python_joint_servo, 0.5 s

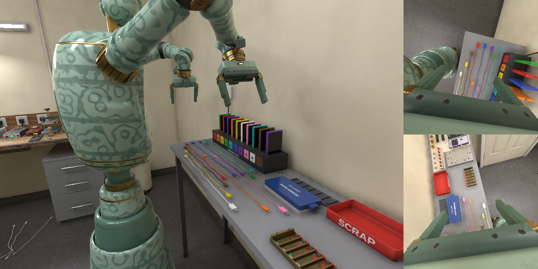R joints 143 55 -136 123 -133 125 -78, 385 -387 323, -1 -53 -85, -100 1 1, 110. L joints 118 35 -107 126 -111 106 -37, 355 158 274, -1 20 -98, 100 0 -1, 110. Torso joints 366. Base. Camera 35 -956 406, 33 91 -26, 93 -35 -4
right.servo_j([2.493, 0.966, -2.376, 2.151, -2.315, 2.180, -1.357])
right.gripper.move(0.110)
left.servo_j([2.056, 0.605, -1.871, 2.193, -1.944, 1.856, -0.645])
left.gripper.move(0.110)
torso.move(0.366)
base.move(0.000, 0.000, 0.000)

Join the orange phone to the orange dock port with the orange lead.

right.servo_j([2.594, 0.979, -2.414, 2.202, -2.298, 2.191, -1.350])
left.servo_j([2.098, 0.619, -1.840, 2.241, -1.940, 1.881, -0.618])
torso.move(0.313)
